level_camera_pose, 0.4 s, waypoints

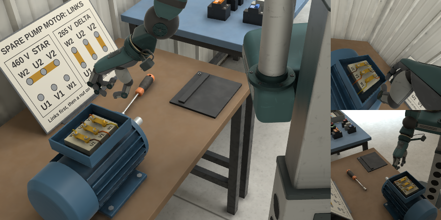R -174 616 799, -12 99 -9, -97 -10 22, 6, tips 18 32 106, 18 62 108, 7 43 74. Base. Camera 868, -4 64 77, 100 6 0
R457654450488599491403490522006t500500500i500500500m500500500 B500500500

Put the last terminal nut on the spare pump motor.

R477658485493600497411495546006i500499500
